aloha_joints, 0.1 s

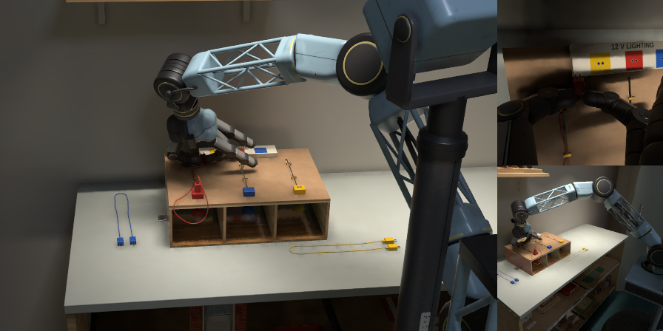R joints -10 47 38 72 125 -71 -22, 838 346 119, 33 -26 -91, -22 -96 20, 7, tips 0 -17 158, 30 116 164, 0 14 161, -30 116 164. Torso joints 380. Base. Camera -853 617 985, 87 -20 -45, -21 -98 2
[-0.179, 0.819, 0.670, 1.253, 2.179, -1.247, -0.381, 0.05, 0.000, -0.017, 0.158, 0.030, 0.116, 0.164, 0.000, 0.014, 0.161, -0.030, 0.116, 0.164, 0.380, 0.000, 0.000, 0.000]

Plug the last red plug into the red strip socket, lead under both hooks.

[-0.178, 0.820, 0.670, 1.251, 2.180, -1.249, -0.383, 0.00, 0.000, -0.013, 0.157, 0.030, 0.116, 0.164, 0.000, 0.010, 0.159, -0.030, 0.116, 0.164, 0.380, 0.000, 0.000, 0.000]
